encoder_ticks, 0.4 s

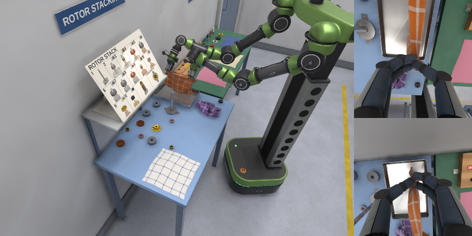R joints 9 41 69 32 -82 108, 772 -287 186, 23 -14 -96, -48 -87 1, 0, tips 0 -5 141, 12 7 144, -12 7 144. L joints -32 45 63 40 -97 99, 602 -191 186, 10 -6 -99, -49 -87 0, 0, tips 0 5 142, 12 -5 144, -12 -7 144. Torso joints 638. Base. Camera 815 1207 1153, -6 -71 -70, -100 6 2
2150,2514,2837,2411,1112,3273,0,0,-5,141,12,7,144,-12,7,144,1680,2557,2768,2504,949,3180,0,0,5,142,12,-5,144,-12,-7,144,638,0,0,2048

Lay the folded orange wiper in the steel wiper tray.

2145,2508,2816,2397,1135,3266,0,0,11,132,12,-6,138,-12,-6,138,1685,2547,2750,2518,972,3159,0,0,-11,132,12,8,138,-12,8,137,638,0,0,2048
